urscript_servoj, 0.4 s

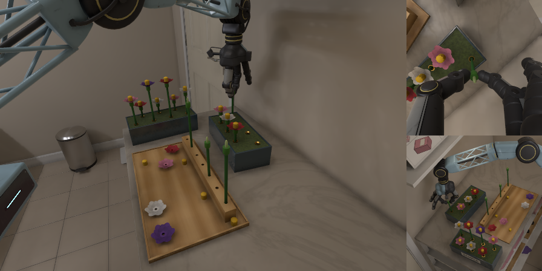R joints -23 57 30 51 -24 74 -5, 791 528 188, 3 7 -100, 63 77 7, 11, tips 0 -18 175, 30 95 177, 0 15 177, -30 108 170. Torso joints 440. Camera 543 -266 479, 13 85 -51, 98 -18 -5
servoj([-0.3968, 0.9877, 0.5322, 0.8885, -0.4181, 1.2912, -0.0828])
rq_move(237)
set_thumb([0.000, -0.018, 0.175])
set_index([0.030, 0.095, 0.177])
set_middle([0.000, 0.015, 0.177])
set_ring([-0.030, 0.108, 0.170])
set_torso([0.440])

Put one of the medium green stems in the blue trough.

servoj([-0.3946, 0.9893, 0.5261, 0.9144, -0.4227, 1.2581, -0.0775])
rq_move(238)
set_index([0.030, 0.095, 0.176])
set_middle([0.000, 0.014, 0.177])
